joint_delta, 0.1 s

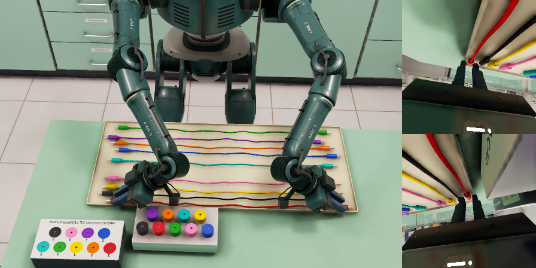R joints 85 -4 -126 33 80 -96 -51, 600 -205 27, 1 -74 -67, 100 1 0, 17. L joints 83 24 -110 52 58 -95 -55, 591 379 27, -1 75 -66, -100 -2 0, 16. Torso joints 342. Base. Camera 1357 53 1114, -68 -3 -74, -5 100 0

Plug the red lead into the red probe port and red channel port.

R485492497480495510492500 L489494499483501512493500 B500500500
